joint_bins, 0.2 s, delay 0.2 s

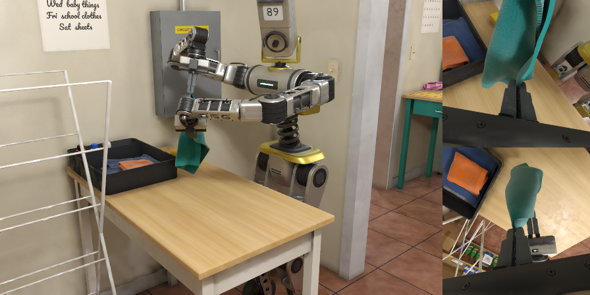R joints 110 42 -73 116 103 -104 -154, 383 -138 391, 26 5 -97, -74 65 -16, 2. L joints 84 14 -87 71 133 -76 -79, 412 -82 230, -49 -59 -64, -77 64 0, 3. Torso joints 470. Base. Camera 1256 1225 631, -57 -77 -28, -80 60 -1

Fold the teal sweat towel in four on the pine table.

129 127 127 126 130 128 155 0 135 138 126 143 122 133 143 0 128 128 128 128
